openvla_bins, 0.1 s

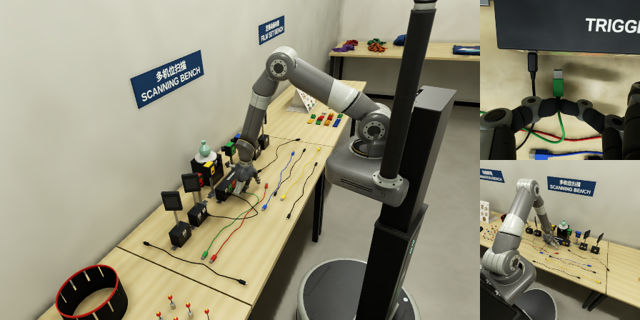R 16 159 1495, -5 82 57, 48 -48 74, 0, tips 0 -14 158, 30 113 167, 0 8 160, -30 112 167. Base. Camera 956, -8 -85 -52

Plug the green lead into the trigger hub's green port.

125 127 130 134 127 137 0 128 128 128 128 128 128 128 128 128 128 128 128 128 128 128
